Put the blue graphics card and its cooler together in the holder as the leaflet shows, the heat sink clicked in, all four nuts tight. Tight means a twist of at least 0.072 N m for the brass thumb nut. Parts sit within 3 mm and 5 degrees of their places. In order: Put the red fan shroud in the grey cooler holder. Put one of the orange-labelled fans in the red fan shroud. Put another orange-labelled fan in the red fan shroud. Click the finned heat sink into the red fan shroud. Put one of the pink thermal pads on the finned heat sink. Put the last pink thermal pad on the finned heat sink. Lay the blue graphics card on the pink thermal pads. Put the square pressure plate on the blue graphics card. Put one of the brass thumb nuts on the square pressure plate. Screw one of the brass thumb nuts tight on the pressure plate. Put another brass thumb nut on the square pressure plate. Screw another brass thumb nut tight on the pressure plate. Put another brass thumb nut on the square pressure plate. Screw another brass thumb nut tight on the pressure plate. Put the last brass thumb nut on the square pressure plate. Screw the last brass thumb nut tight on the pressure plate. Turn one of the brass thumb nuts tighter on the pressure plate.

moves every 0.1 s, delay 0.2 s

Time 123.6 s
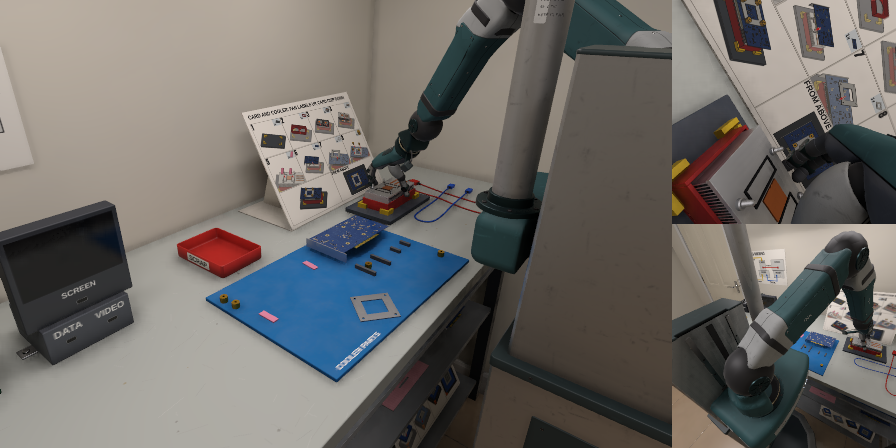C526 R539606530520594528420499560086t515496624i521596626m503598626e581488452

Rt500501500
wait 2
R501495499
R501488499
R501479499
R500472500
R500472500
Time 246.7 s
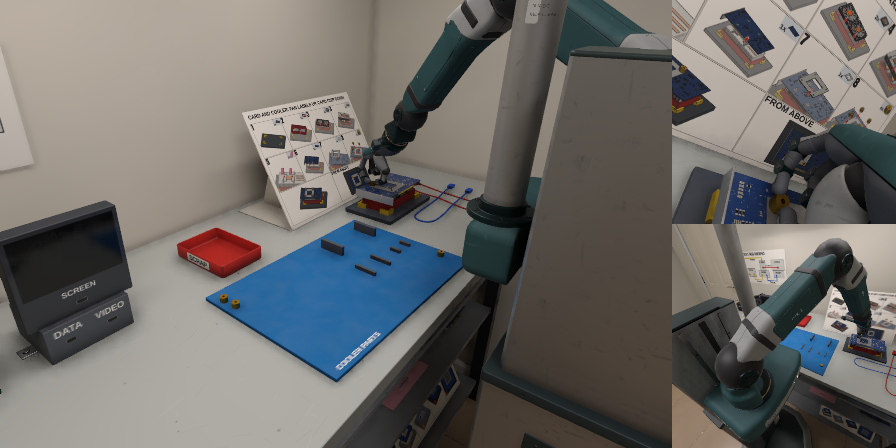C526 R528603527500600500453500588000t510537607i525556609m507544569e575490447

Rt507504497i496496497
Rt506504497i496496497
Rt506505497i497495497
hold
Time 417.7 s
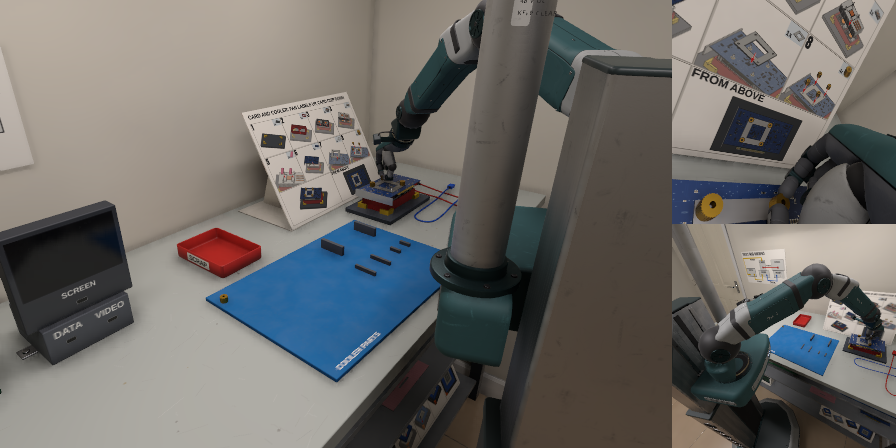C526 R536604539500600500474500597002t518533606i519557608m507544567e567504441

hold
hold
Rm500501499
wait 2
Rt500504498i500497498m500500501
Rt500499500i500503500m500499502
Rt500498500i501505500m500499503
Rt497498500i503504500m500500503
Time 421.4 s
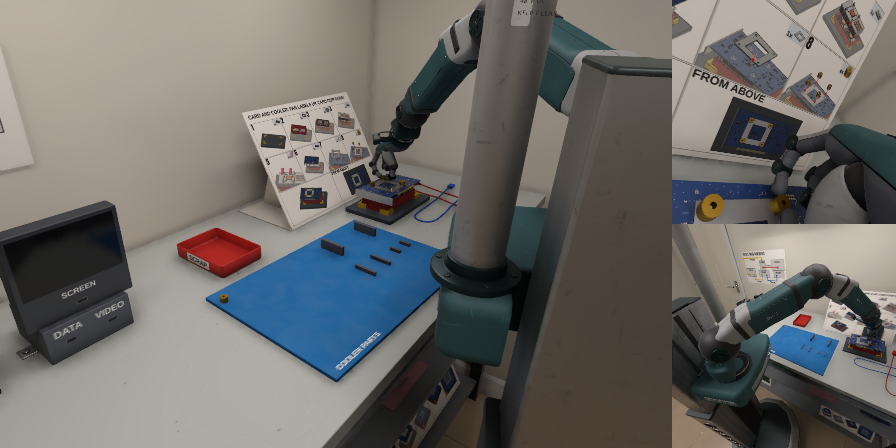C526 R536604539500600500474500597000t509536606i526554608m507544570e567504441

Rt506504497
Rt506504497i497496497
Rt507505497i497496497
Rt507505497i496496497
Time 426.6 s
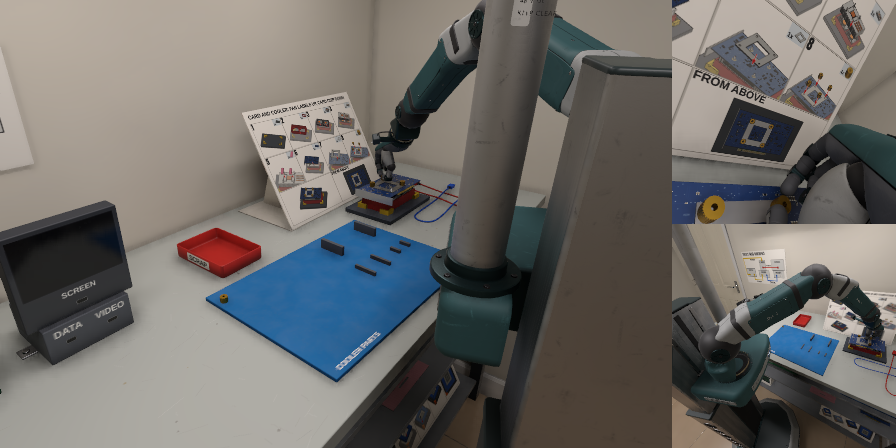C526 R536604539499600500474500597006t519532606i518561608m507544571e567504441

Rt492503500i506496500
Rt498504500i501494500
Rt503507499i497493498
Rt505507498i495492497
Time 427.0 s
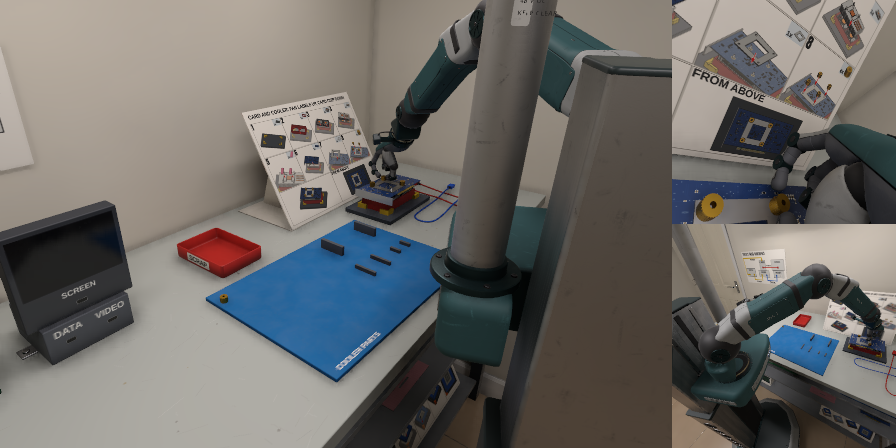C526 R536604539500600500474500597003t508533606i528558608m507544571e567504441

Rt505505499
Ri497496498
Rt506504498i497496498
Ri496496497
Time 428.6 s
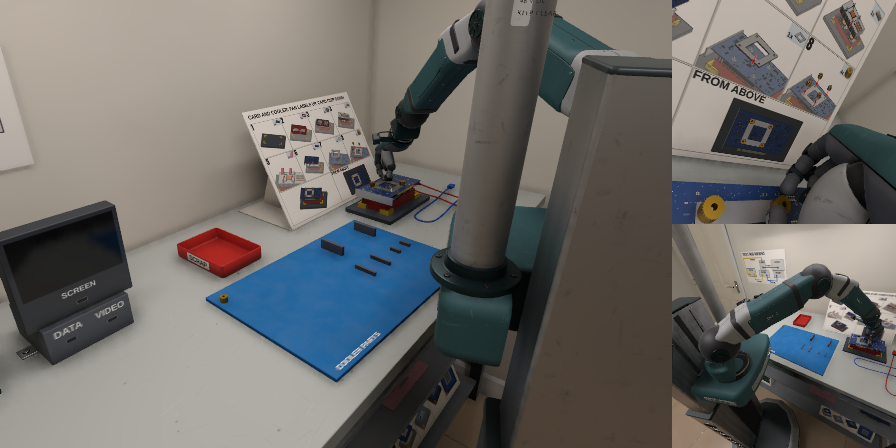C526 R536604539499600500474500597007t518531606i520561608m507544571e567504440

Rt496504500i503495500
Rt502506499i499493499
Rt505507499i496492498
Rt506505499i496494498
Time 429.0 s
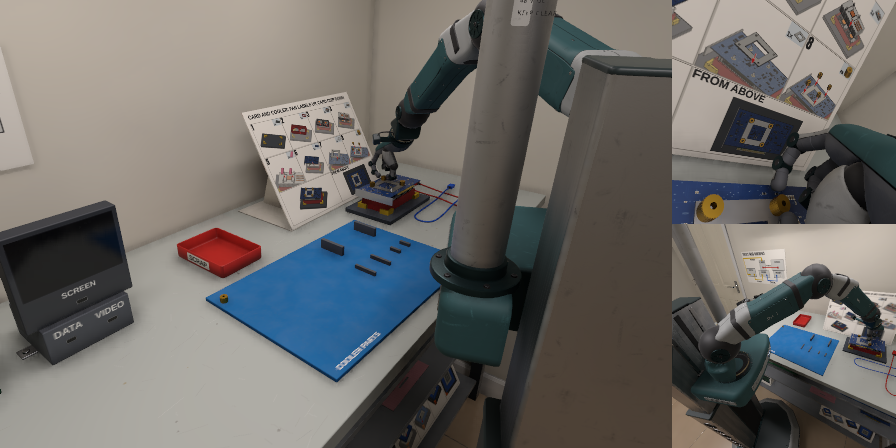C526 R536604539500600500474500597001t508534606i528557608m507544571e567504441

hold
Ri496496498
Rt505504497i496496497
Rt506504497i496496497
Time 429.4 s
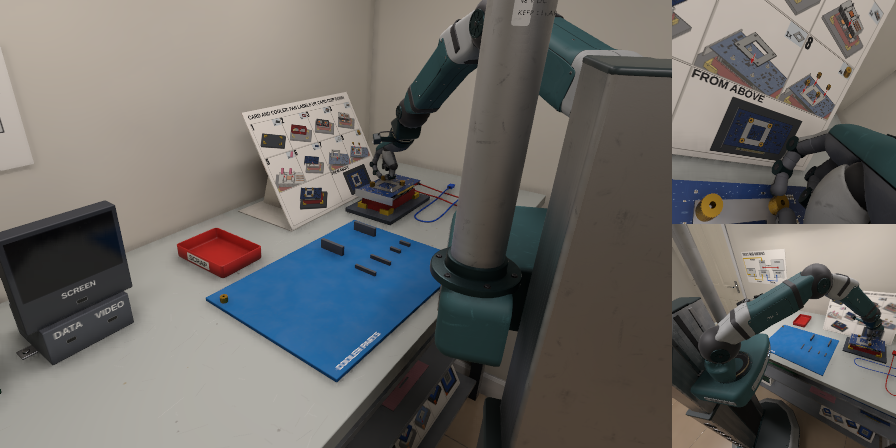C526 R536603539499600500474500597000t511535607i526554609m507544571e567504440

Rt507505497i497496497
R500500500t507505497i497496497
Rt506505497i497495497
hold
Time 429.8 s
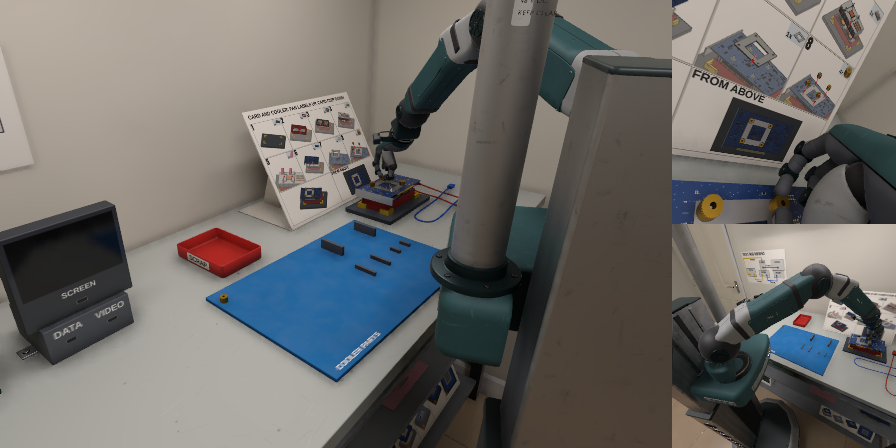C526 R536603539499600500474500597001t515534607i522556609m507544571e567504440

Rt503499500i499500499
Ri499503499
Rt502497499i500505499
Rt499498499i501504499
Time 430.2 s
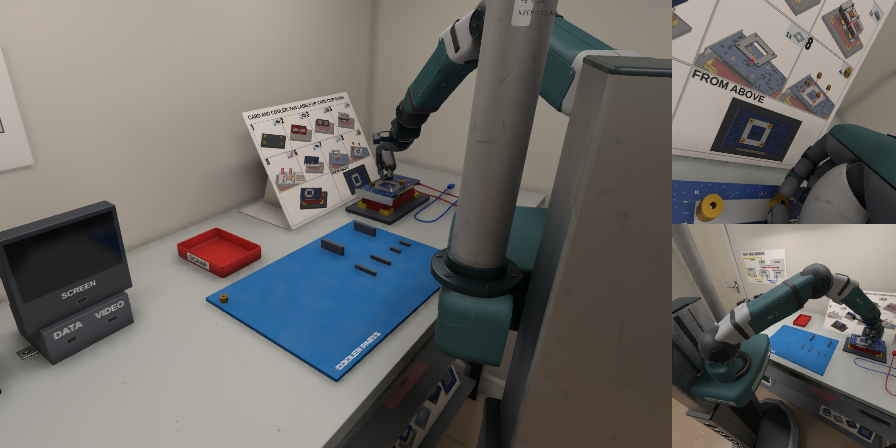C526 R536603539499600500474500597003t518533607i518558609m507544571e567503440

Rt494499499i505501500
R501500500t490501500i508498500
R501500500t490502500i509496500
Rt494503500i505496500
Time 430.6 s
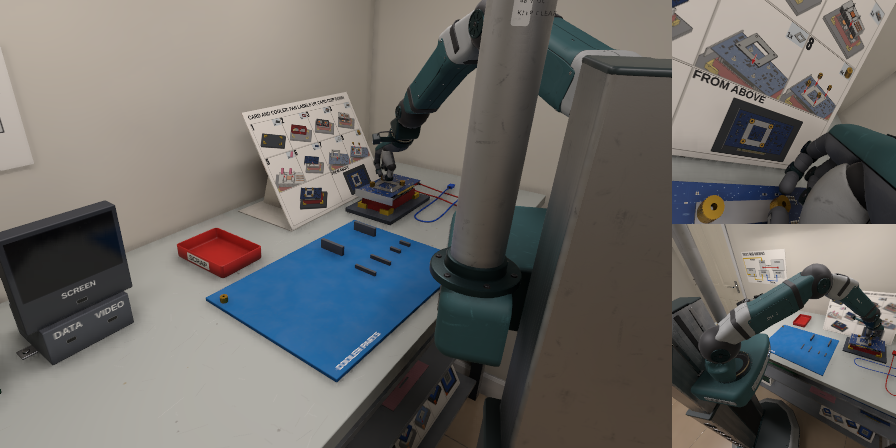C526 R536604539499600500474500597007t516531606i521562608m507544571e567504440

Rt499505500i500494500
Rt504507499i497493498
Rt505507499i496492498
Rt505505499i497496498
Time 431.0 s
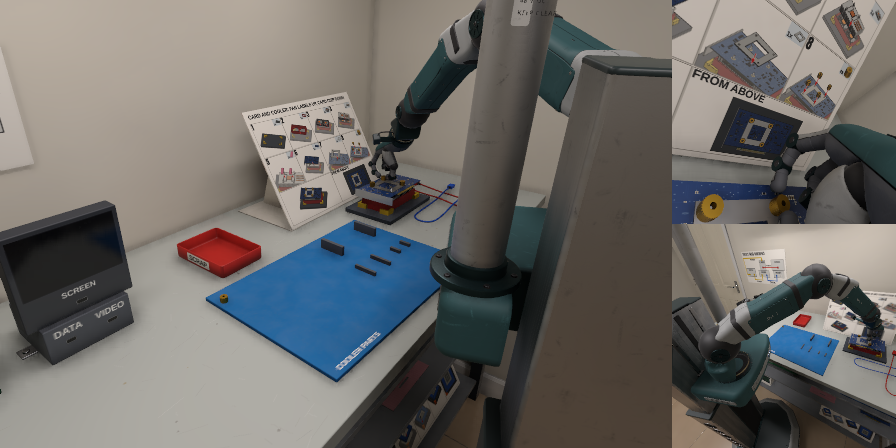C526 R536604539500600500474500597000t509535606i527556608m507544571e567504441

Rt505504498
Rt506504498i496497498
Rt506504497i496496497
Rt507504497i496496497
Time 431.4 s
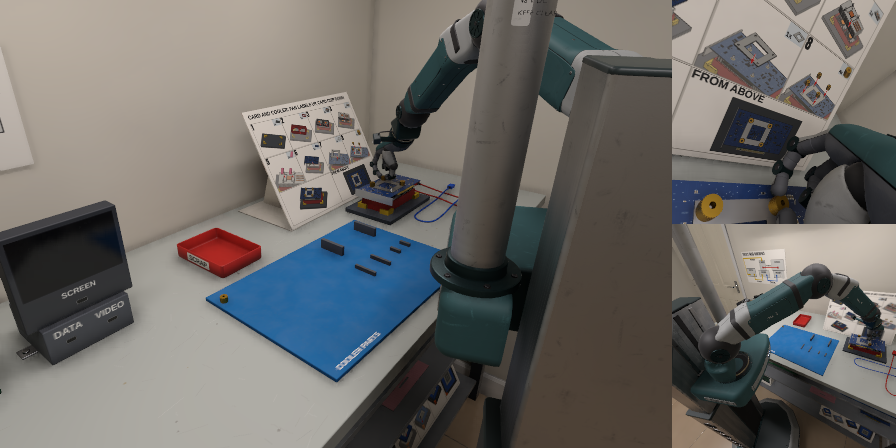C526 R536603539499600500474500597000t510536607i525554609m507544571e567504440

Rt507505497i497496497
Ri497495497
Rt506505498i498495497
hold
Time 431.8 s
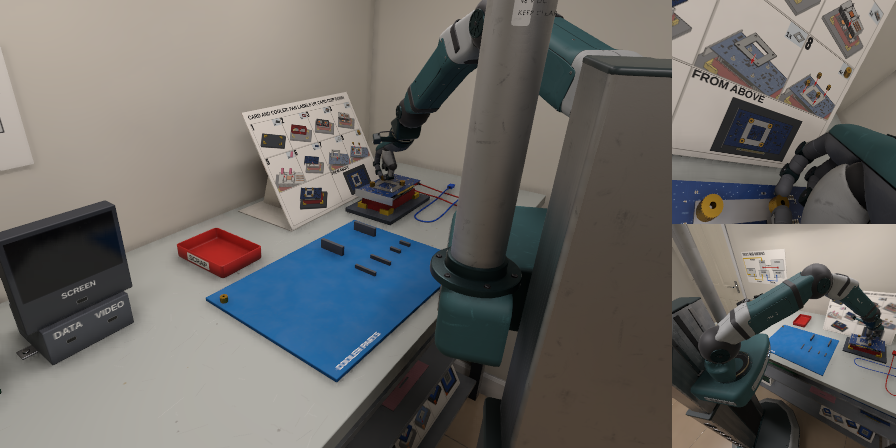C526 R536603539499600500474500597001t515534607i521557609m507544571e567504440

Rt503499499i499502499
R499501500t502498499i499505499
Rt501498499
Rt496498500i503502500
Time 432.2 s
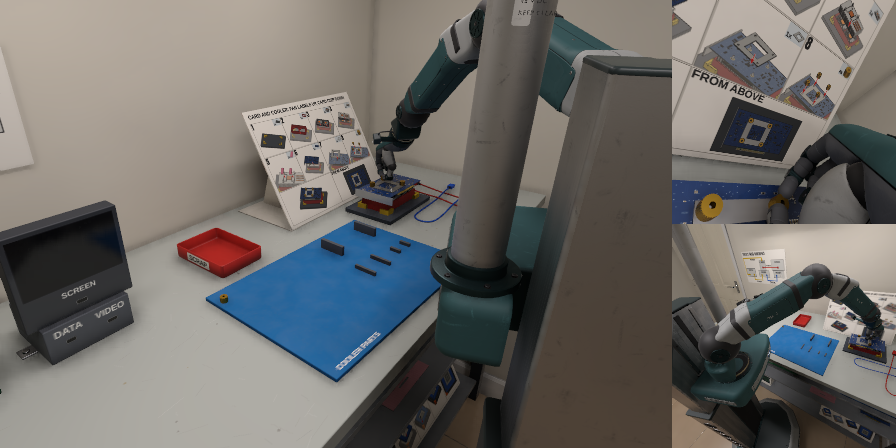C526 R536604539499600500474500597003t519533606i519558609m507544571e567504440

Rt492500500i508499500
R502499501t489502500i510497500
Rt492503500i507496500
R501500500t497504500i502495500
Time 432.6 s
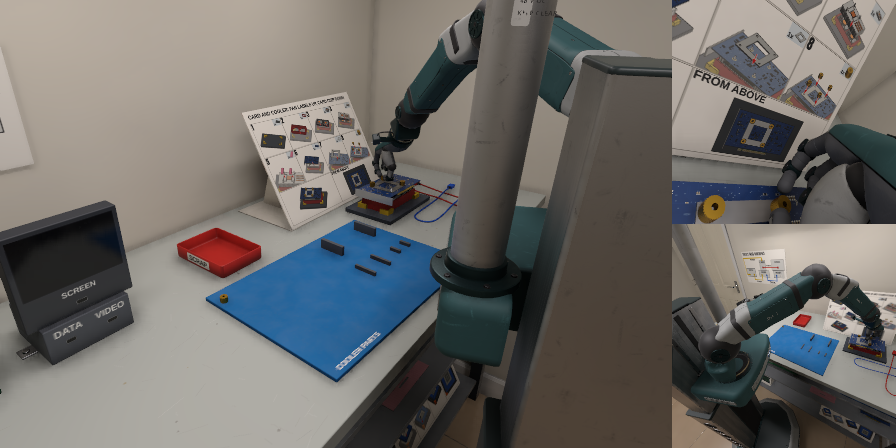C526 R536604539499600500474500597006t514532606i524561608m507544571e567504440

Rt502506499i497493498
Rt505507499i495492498
Rt505505499
Rt505504499i497496498
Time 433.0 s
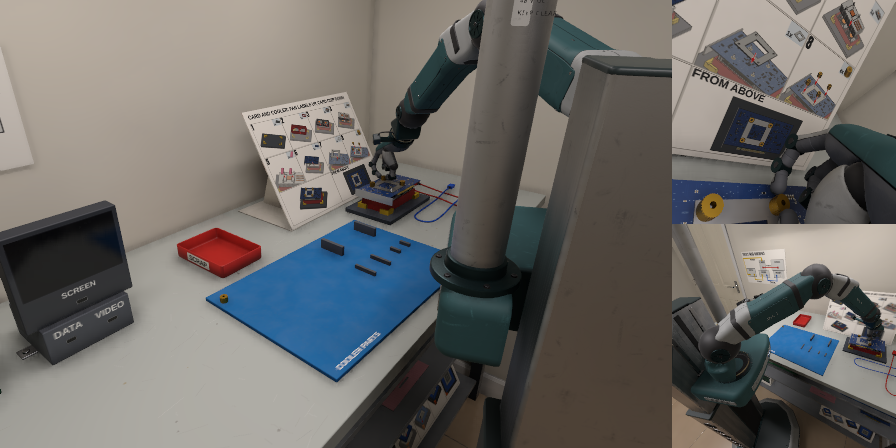C526 R536604539500600500474500597000t509536606i526554608m507544571e567504441

Rt506504498
Ri496496497
Rt507504497i496496497
R499501500t507505497i496496497
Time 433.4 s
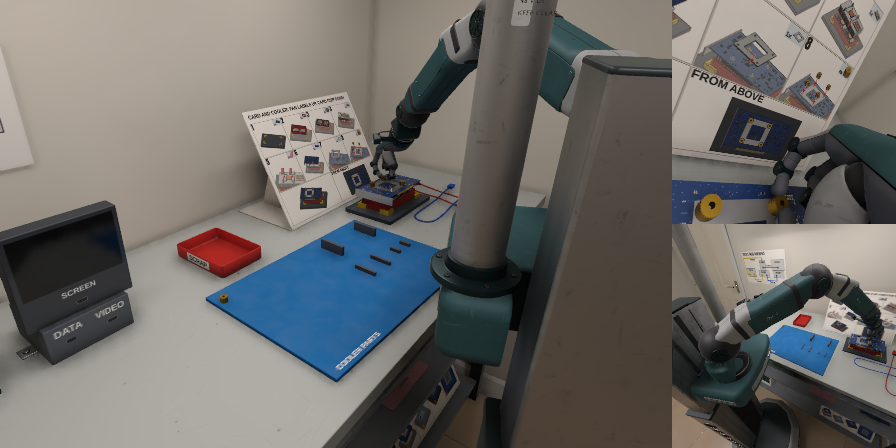C526 R536603539500600500474500597000t511535607i525555609m507544571e567504440

Ri497496497
Rt506505497
Ri499495497
Rt503499500i499501500
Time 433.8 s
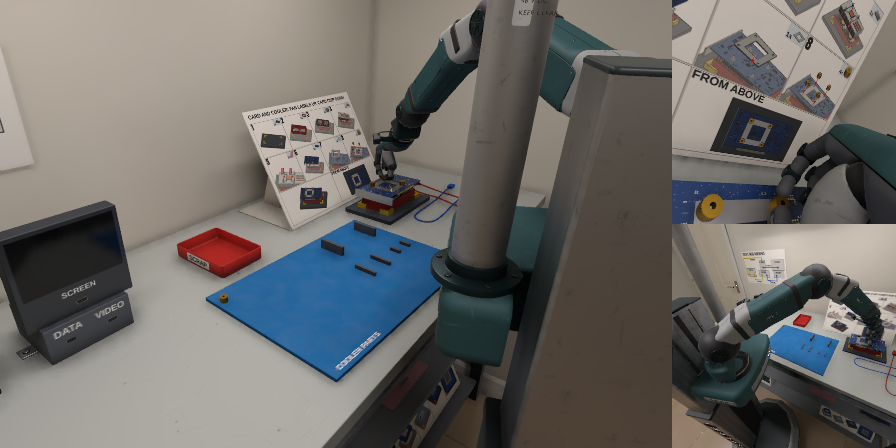C526 R536603539499600500474500597001t516534607i520557609m507544571e567504441

Rt503498499i499504499
Rt502497499i499505499
R500500500t498498500i501503500
Rt493500500i505501500
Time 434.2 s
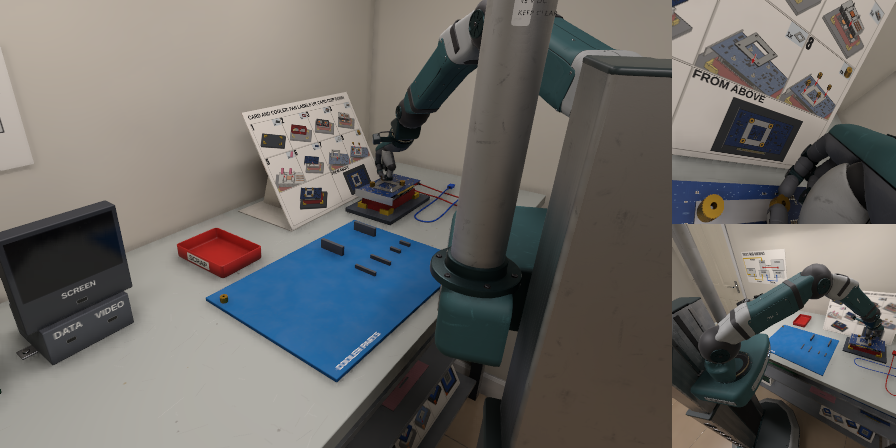C526 R536604539499600500474500597004t519532606i519559608m507544571e567504441

R502499500t490502500i509498500
Rt490502500i508496500
Rt495503500i505495500
R500500500t500505500i499494499
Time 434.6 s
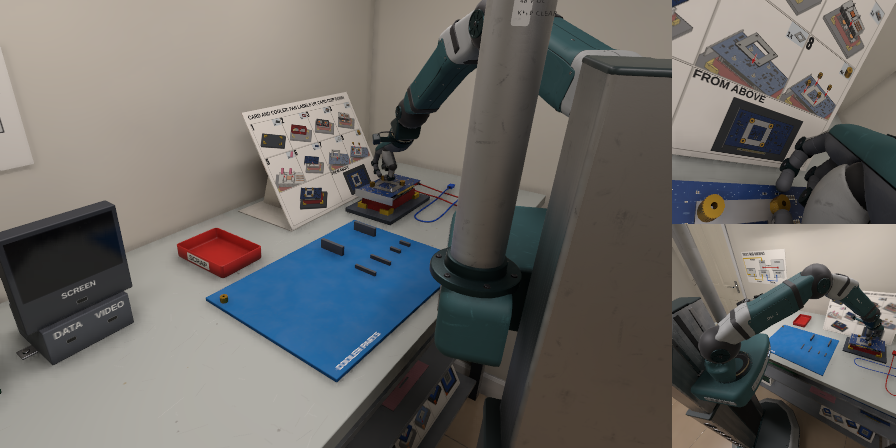C526 R536604539500600500474500597005t512532606i525561608m507544571e567504440

Rt504507499i496492498
Rt506506499
hold
Ri497496498
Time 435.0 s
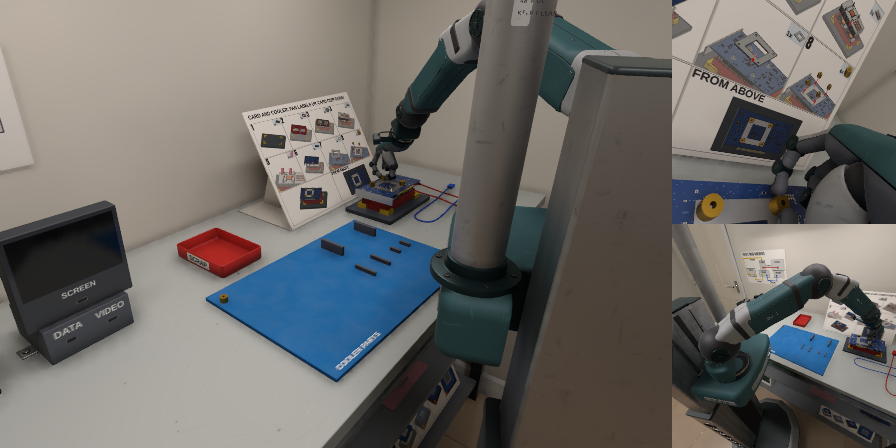C526 R536604539500600500474500597000t509536607i526554608m507544571e567504441

Rt506504497i496496497
R499501500t506504497
Rt507504497i496496497
Rt507505497i496496497
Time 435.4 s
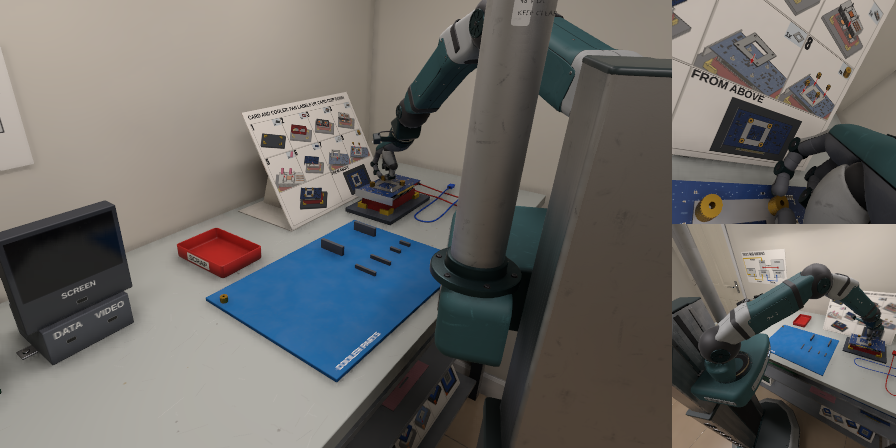C526 R536603539499600500474500597000t511535607i524555609m507544571e567503440

hold
Rt505505497i498495497
Rt503500500i499500500
Rt503499499i499502499
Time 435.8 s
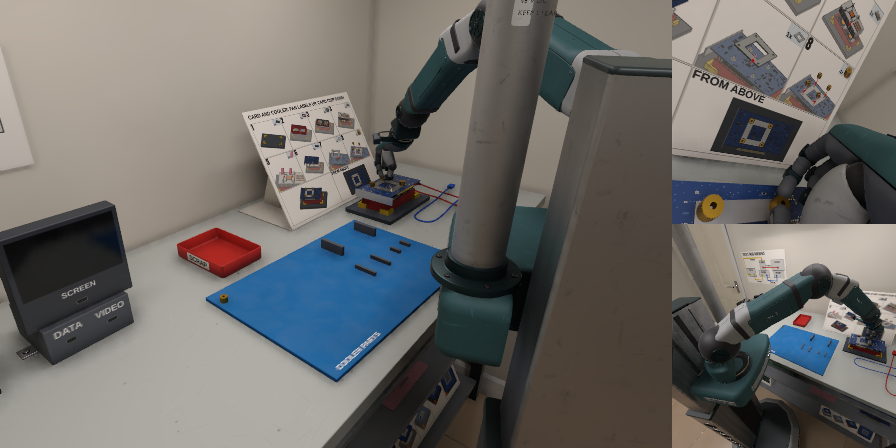C526 R536603539499600500474500597002t516534607i519557609m507544571e567504440

Rt502497499i499505499
Rt500498499i500504499
Rt496499500i504502500
Rt491501500i508499500
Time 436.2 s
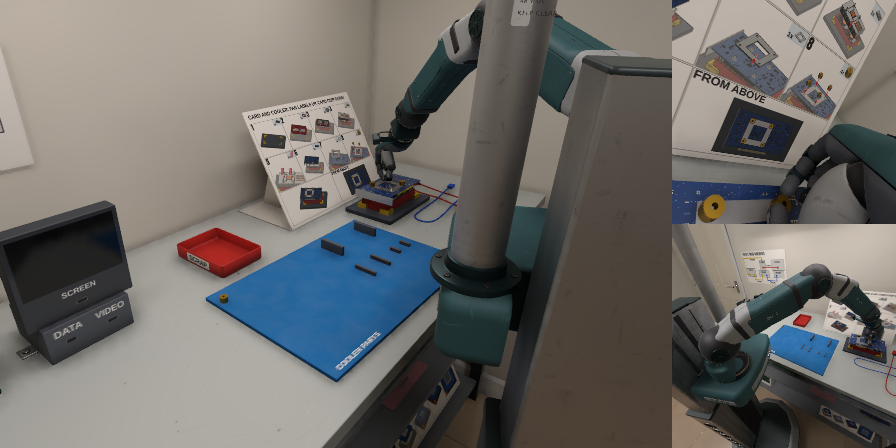C526 R536604539499600500474500597005t519532606i518560608m507544571e567504440

Rt490502500i510496500
R501500500t492503500i506496500
Rt498504500i501494499
Rt503506499i497493498
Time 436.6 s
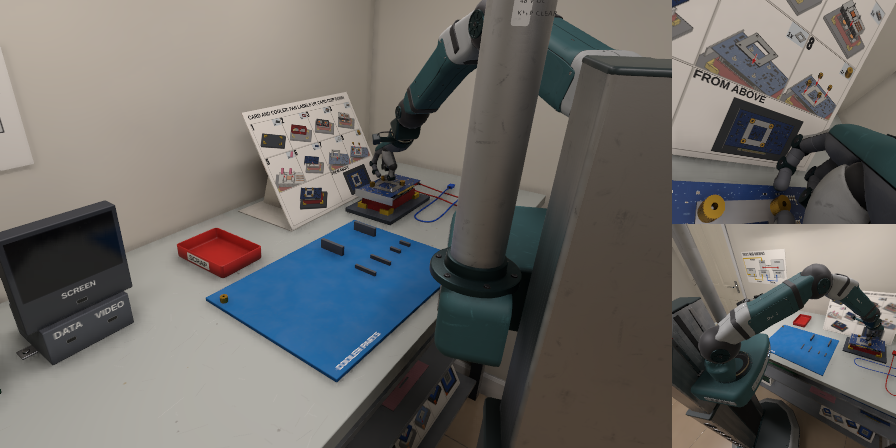C526 R536604539499600500474500597004t510533606i527559608m507544571e567504441

Rt505507499i495492498
Rt505505499i496495499
hold
Rt506504498i497496498
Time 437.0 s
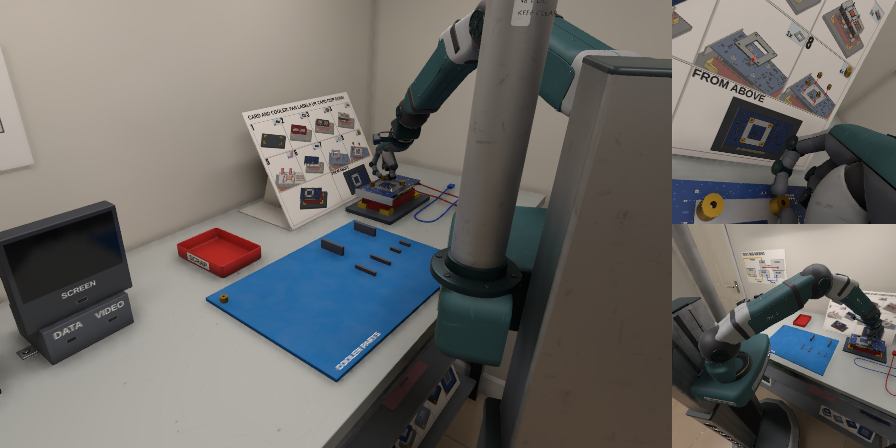C526 R536604539499600500474500597000t509536607i526554608m507544571e567504441

Rt506504497i497496497
Rt507504497i497496497
Rt507505497i497496497
R500500500i496496497
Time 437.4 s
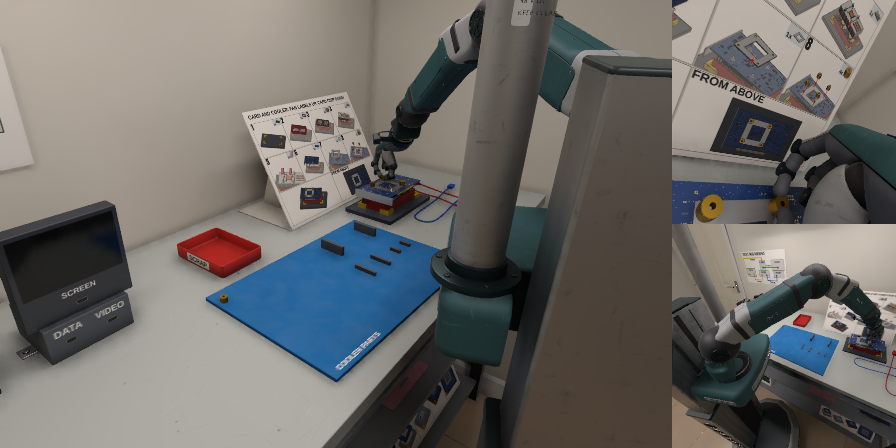C526 R536603539499600500474500597000t512534607i523555609m507544571e567504440

Rt505505497
hold
Rt503499500i500501500
Rt503498499i500504499
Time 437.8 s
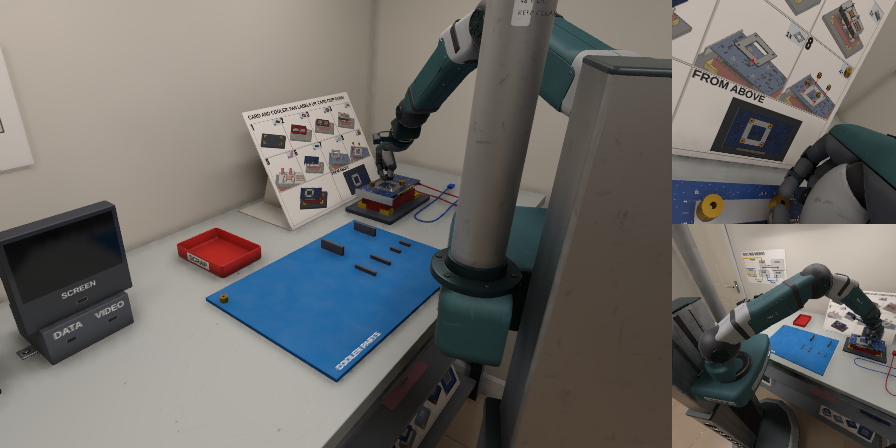C526 R536603539499600500474500597002t517534607i518557609m507544571e567504440

Rt502497500
Rt497498500i502503500
Rt492500500i506500500
R501500500t489502500i509498500
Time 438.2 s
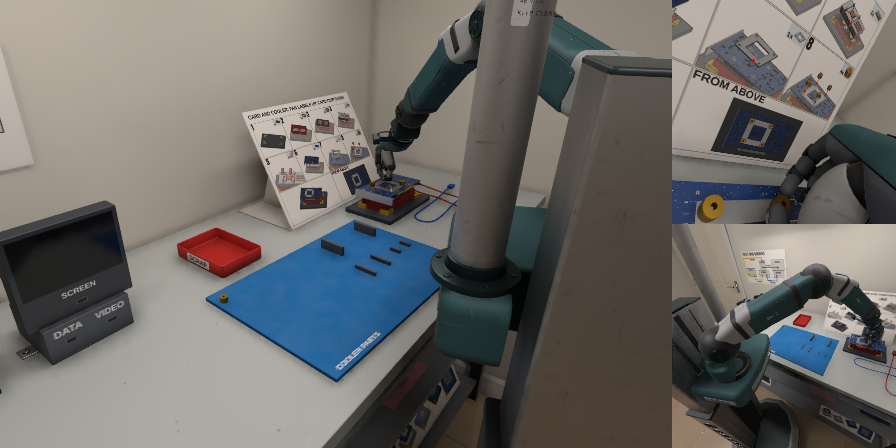C526 R536604539499600500474500597006t520532606i518561608m507544571e567504440

Rt491502500i508497500
Rt496503500i504495500
Rt502506499i499493499
Rt505508498i496492498
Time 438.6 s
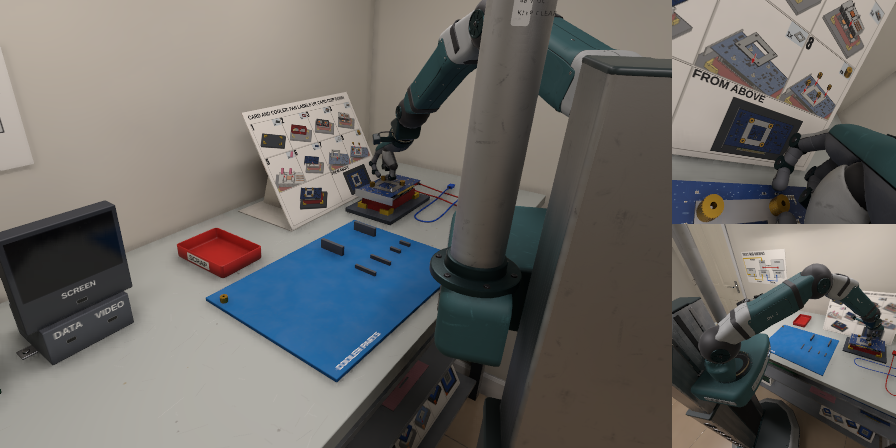C526 R536604539500600500474500597004t508533606i528559608m507544571e567504441

Rt505506499i495494498
hold
Rt505504498
Rt506504497i497496497
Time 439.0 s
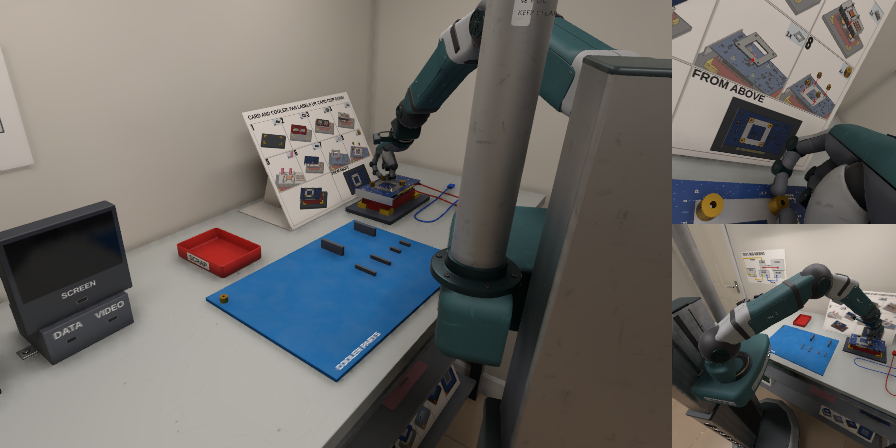C526 R536603539499600500474500597000t510536607i526555609m507544571e567504440

Rt507504497i497496497
Ri496496497
Rt506505497
Rt505505497i497495497
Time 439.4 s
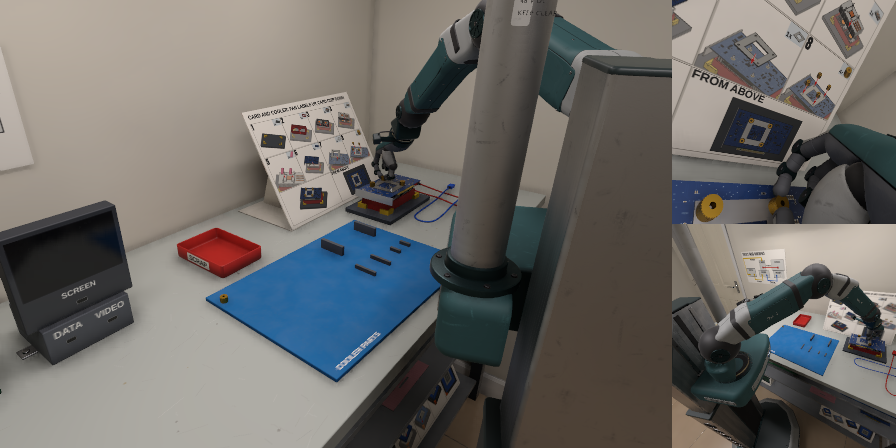C526 R536603539499600500474500597000t514534607i523556609m507544571e567504440

Rt505505497
Rt503499500i499500499
Rt503498499i500503499
Rt502497499i499505499
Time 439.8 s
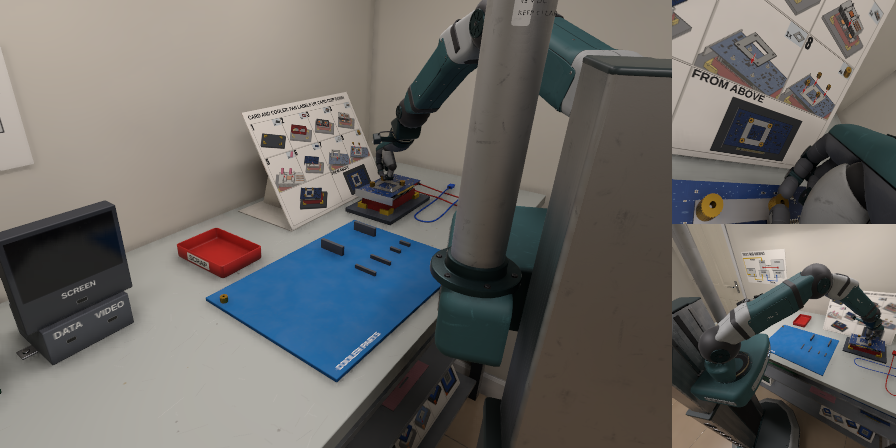C526 R536603539499600500474500597002t517534607i518557609m507544571e567504440

Rt499498500i501504500
R500500500t495499500i505501500
Rt491501500i509498500
R501500500t490502500i509496500
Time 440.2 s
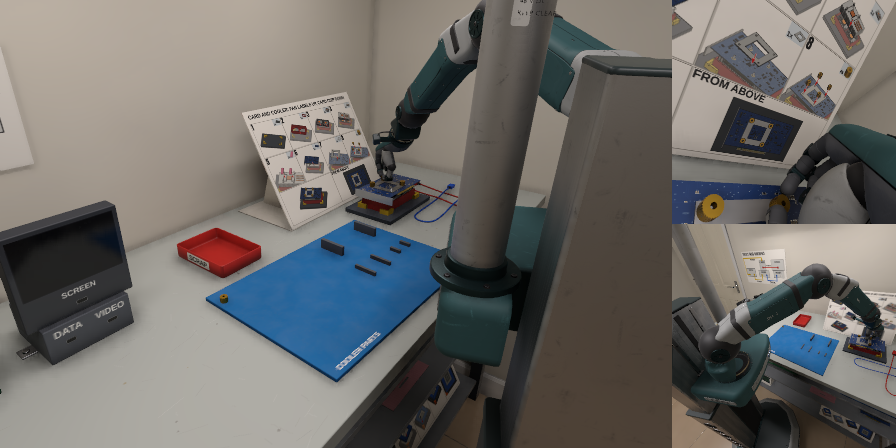C526 R536604539500600500474500597007t519531606i519562608m507544571e567504440

Rt493503500i505496500
Rt499505500i500494499
Rt503507499i496493498
Rt505508499i495492498
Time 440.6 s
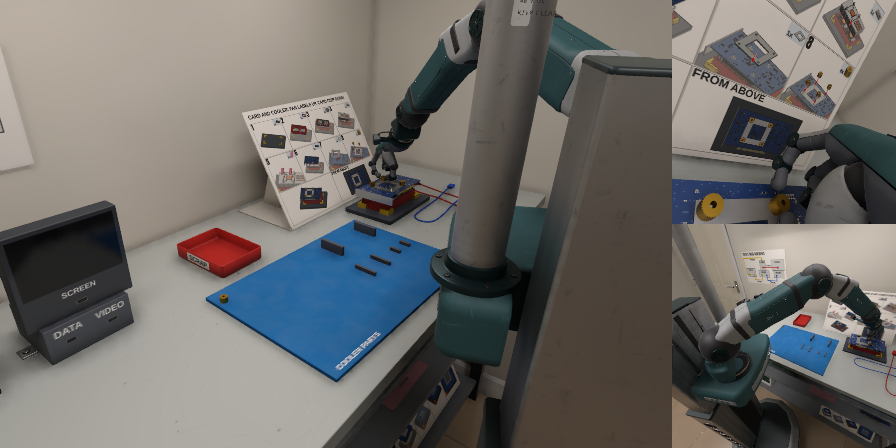C526 R536604539500600500474500597003t508533606i528558608m507544571e567504441

Rt505505499i497495499
Rt505504498i497496498
Rt506504497i497496497
Rt506504497i496496497
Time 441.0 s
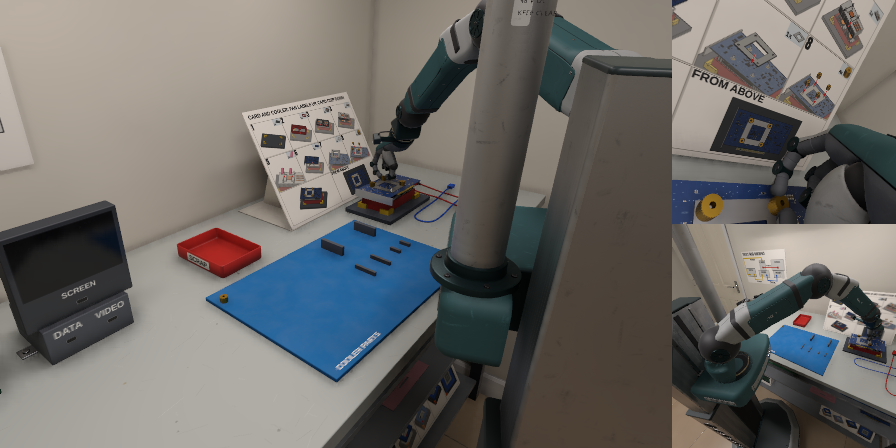C526 R536603539500600500474500597000t510536607i526554609m507544571e567504440

Rt506504497i496496497
R500500500t506505497i496496497
Rt506505497i497495497
R499500500t506505498
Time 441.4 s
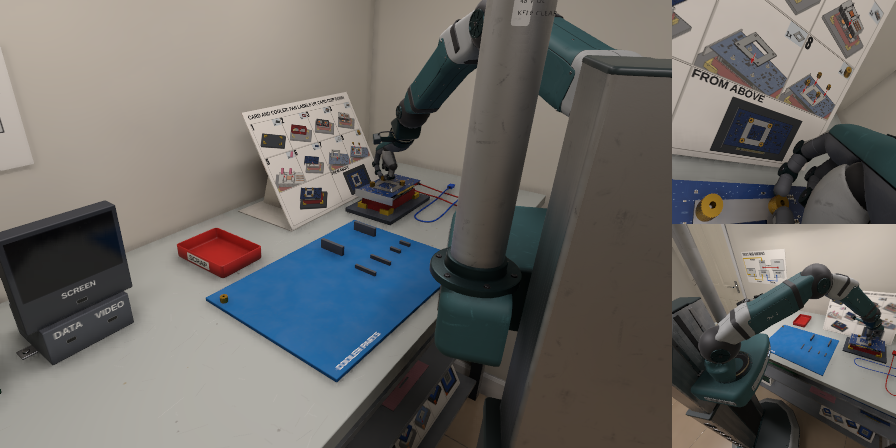C526 R536604539500600500474500597001t514535607i522556609m507544571e567504440

hold
Rt503503498i500496497
Rt502500499i499501499
Rt502498499i499505499
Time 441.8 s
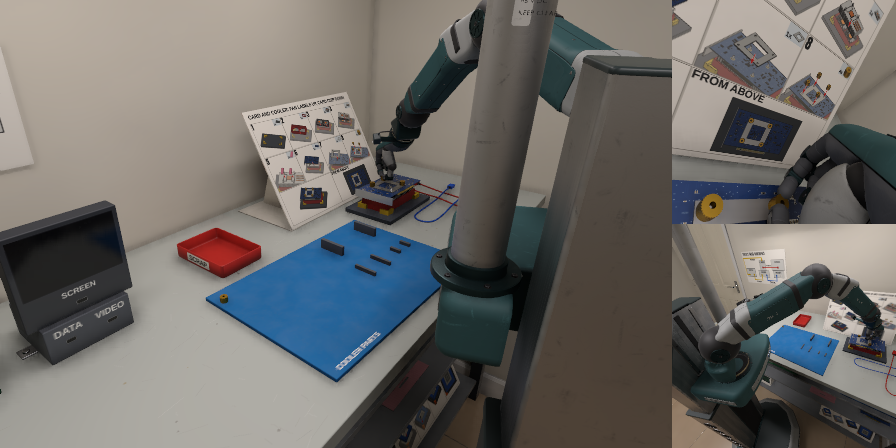C526 R536603539499600500474500597002t518534607i519557609m507544571e567504440

Rt502497500
hold
Rt499499500i500501500
R502500500i501500500
